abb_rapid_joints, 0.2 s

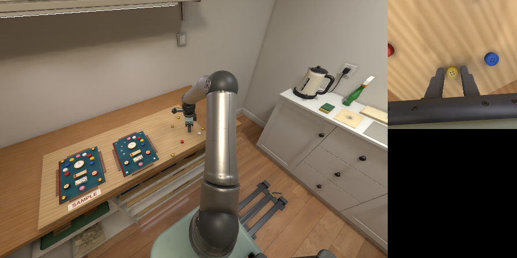R joints 40 46 23 92 -22 47 -67, 558 -233 31, 0 0 -100, 86 -51 0, 27. Torso joints 486. Base. Camera -1 105 699, 58 -39 -72, -56 -83 0
MoveAbsJ [39.9,46.0,22.7,91.8,-22.1,46.9,-67.2], vmax, fine, tool0;
g_MoveTo 27.4;
Set_torso [486.2];
Set_base [0.0,0.0,0.0];

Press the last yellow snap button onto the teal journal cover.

MoveAbsJ [39.9,46.0,22.7,91.7,-22.1,47.0,-67.2], vmax, fine, tool0;
g_MoveTo 0.2;
